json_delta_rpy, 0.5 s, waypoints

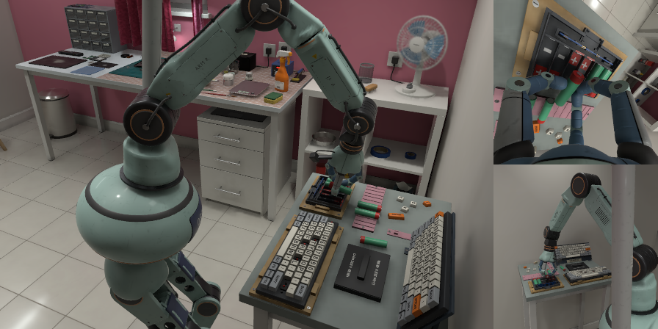R 469 54 47, -6 26 -97, 42 88 21, 11, tips 0 -23 133, 6 6 134, -7 6 133. Base. Camera 224 -928 675, -1 87 -50, 100 2 0

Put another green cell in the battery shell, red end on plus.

{"arm": {"position": {"x": -12.4, "y": 28.8, "z": -4.5}, "rotation": {"roll": 1.5, "pitch": 1.5, "yaw": 0.0}, "grip": 0.00, "thumb": {"thumb_x": 0.0, "thumb_y": 5.6, "thumb_z": -2.7}, "index": {"index_x": -4.5, "index_y": -5.4, "index_z": -4.3}, "middle": {"middle_x": 3.9, "middle_y": -4.5, "middle_z": -3.9}}}
